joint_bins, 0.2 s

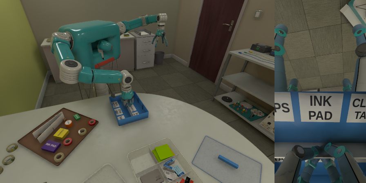R joints 70 43 -81 90 79 -73 -41, 473 -178 38, 0 2 -100, -22 98 2, 0, tips 0 -6 121, 7 0 122, 0 7 122, -7 0 122. L joints 36 94 -20 113 101 -100 123, 363 456 276, 0 0 -100, 0 -100 0, 126, tips 0 73 123, 73 0 123, 0 -73 123, -73 0 123. Torso joints 424. Base. Camera 937 -741 645, -47 68 -56, 82 57 0

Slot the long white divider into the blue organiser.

128 128 128 128 128 128 128 0 128 128 128 128 128 128 128 128 128 128 128 128 128 128 128 128 128 128 128 255 128 128 128 128 128 128 128 128 128 128 128 128 128 128 128 128
